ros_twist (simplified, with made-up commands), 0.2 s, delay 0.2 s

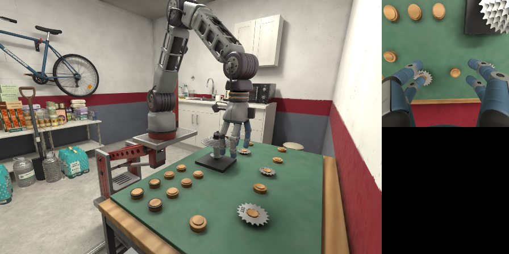R 791 -150 160, 0 1 -100, 0 100 1, 84, tips 18 -50 147, 18 50 147, -18 50 147, -18 -50 147. Camera 994 -658 359, -59 77 -24, 80 61 1

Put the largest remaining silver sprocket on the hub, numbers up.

twist: {linear: {x: 0.140, y: -0.141, z: -0.104}, angular: {x: 0.00, y: 0.00, z: 0.00}}
gripper: {position: 0.084}
thumb: {thumb_x: 0.000, thumb_y: 0.000, thumb_z: 0.000}
index: {index_x: 0.000, index_y: 0.000, index_z: 0.000}
middle: {middle_x: 0.000, middle_y: 0.000, middle_z: 0.000}
ring: {ring_x: 0.000, ring_y: 0.000, ring_z: 0.000}
